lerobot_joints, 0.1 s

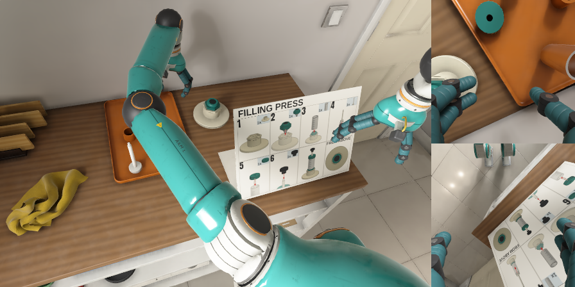R joints 117 29 -51 89 107 -114 2, 369 42 298, 0 0 -100, 0 100 0, 126, tips 0 -75 146, 12 74 147, -12 74 147. L joints 73 87 -51 54 -87 98 86, 461 625 134, -1 -1 -100, -18 98 -1, 66, tips 0 42 145, 12 -41 146, -12 -41 146. Torso joints 465. Base. Camera -133 254 772, 57 18 -80, 42 -90 9
{"right_j1.pos": 116.6, "right_j2.pos": 29.0, "right_j3.pos": -51.3, "right_j4.pos": 89.3, "right_j5.pos": 107.2, "right_j6.pos": -113.5, "right_j7.pos": 2.5, "right_grip.pos": 100, "right_thumb_x.pos": 0.0, "right_thumb_y.pos": -74.9, "right_thumb_z.pos": 145.6, "right_index_x.pos": 11.5, "right_index_y.pos": 73.6, "right_index_z.pos": 146.7, "right_middle_x.pos": -11.5, "right_middle_y.pos": 73.6, "right_middle_z.pos": 146.7, "left_j1.pos": 73.0, "left_j2.pos": 87.4, "left_j3.pos": -51.3, "left_j4.pos": 54.5, "left_j5.pos": -87.3, "left_j6.pos": 98.2, "left_j7.pos": 86.2, "left_grip.pos": 52, "left_thumb_x.pos": 0.0, "left_thumb_y.pos": 41.9, "left_thumb_z.pos": 145.3, "left_index_x.pos": 11.5, "left_index_y.pos": -40.9, "left_index_z.pos": 146.3, "left_middle_x.pos": -11.5, "left_middle_y.pos": -40.7, "left_middle_z.pos": 146.4, "t1.pos": 465.3, "forward.pos": 0.0, "left.pos": 0.0, "turn_left.pos": 0.0}

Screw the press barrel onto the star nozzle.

{"right_j1.pos": 116.6, "right_j2.pos": 29.0, "right_j3.pos": -51.3, "right_j4.pos": 89.3, "right_j5.pos": 107.2, "right_j6.pos": -113.5, "right_j7.pos": 2.4, "right_grip.pos": 100, "right_thumb_x.pos": 0.0, "right_thumb_y.pos": -74.9, "right_thumb_z.pos": 145.6, "right_index_x.pos": 11.5, "right_index_y.pos": 73.6, "right_index_z.pos": 146.8, "right_middle_x.pos": -11.5, "right_middle_y.pos": 73.6, "right_middle_z.pos": 146.8, "left_j1.pos": 72.7, "left_j2.pos": 88.9, "left_j3.pos": -51.6, "left_j4.pos": 46.7, "left_j5.pos": -88.0, "left_j6.pos": 98.8, "left_j7.pos": 86.0, "left_grip.pos": 52, "left_thumb_x.pos": 0.0, "left_thumb_y.pos": 41.8, "left_thumb_z.pos": 145.4, "left_index_x.pos": 11.5, "left_index_y.pos": -42.0, "left_index_z.pos": 146.3, "left_middle_x.pos": -11.5, "left_middle_y.pos": -41.1, "left_middle_z.pos": 146.4, "t1.pos": 465.3, "forward.pos": 0.0, "left.pos": 0.0, "turn_left.pos": 0.0}
